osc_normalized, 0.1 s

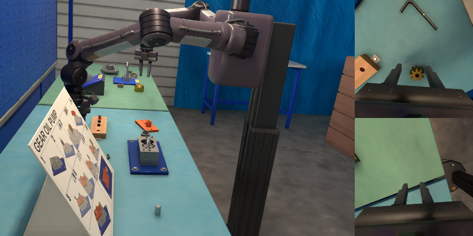R 422 -376 1004, 0 0 -100, -99 15 0, 29. L 608 255 890, 0 0 -100, 56 83 0, 60. Base. Camera 303 1373 1343, -4 -95 -30, -99 1 11

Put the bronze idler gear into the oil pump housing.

[0.003, -0.002, -0.002, 0.000, 0.000, 0.000, 0.47, 0.055, -0.019, -0.001, 0.000, 0.000, 0.000, -0.09, 0.000, 0.000, 0.000]
